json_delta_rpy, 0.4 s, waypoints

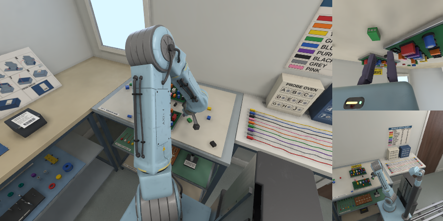R 144 -442 67, 34 -34 -88, 54 83 -11, 27. Base. Head -63 43. Camera -23 111 626, 33 -65 -68, -89 -45 0

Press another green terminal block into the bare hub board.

{"arm": {"position": {"x": -26.5, "y": -6.0, "z": -11.3}, "rotation": {"roll": 0.5, "pitch": -11.3, "yaw": -2.0}}}
